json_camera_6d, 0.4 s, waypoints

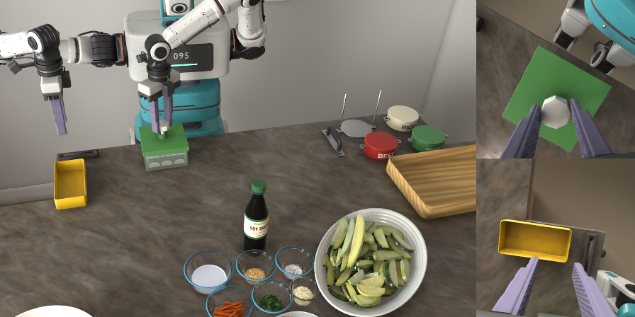R -493 -95 1452, -3 79 61, -25 -60 76, 50. L -233 -103 1592, -4 79 61, 61 -46 64, 42. Base. Camera 1022, 3 -79 -61
{"right": {"position": [-0.493, -0.095, 1.452], "rotation": [-0.967, 0.129, -0.220, -0.253, -0.598, 0.760], "gripper": 0.050}, "left": {"position": [-0.233, -0.103, 1.592], "rotation": [-0.788, -0.402, 0.466, 0.614, -0.463, 0.639], "gripper": 0.042}, "base": [0.000, 0.000, 0.000]}

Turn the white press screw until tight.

{"right": {"position": [-0.493, -0.095, 1.452], "rotation": [-0.967, 0.129, -0.221, -0.254, -0.599, 0.760], "gripper": 0.050}, "left": {"position": [-0.233, -0.102, 1.592], "rotation": [-0.201, -0.605, 0.771, 0.979, -0.096, 0.180], "gripper": 0.034}, "base": [0.000, 0.000, 0.000]}
